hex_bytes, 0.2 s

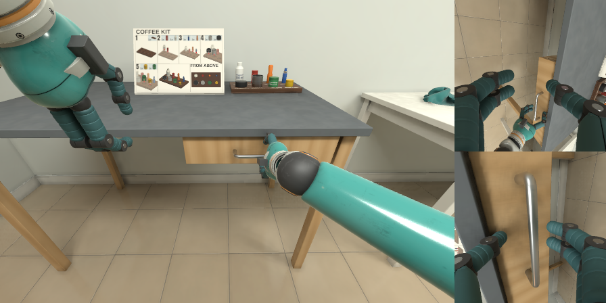R 116 287 446, -2 42 91, 0 91 -43, 51, tips 0 -39 146, 12 29 147, -12 29 147. L -164 106 257, -1 81 59, -1 -59 81, 41, tips 0 29 145, 12 -29 147, -12 -28 147. Base. Head 0 32. Camera 1061, 0 52 85, 100 0 0

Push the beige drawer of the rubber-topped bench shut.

80580771380080080093C8008008008008007F4800800800800800800800800800ACD800800800800800800800800800800800800800800
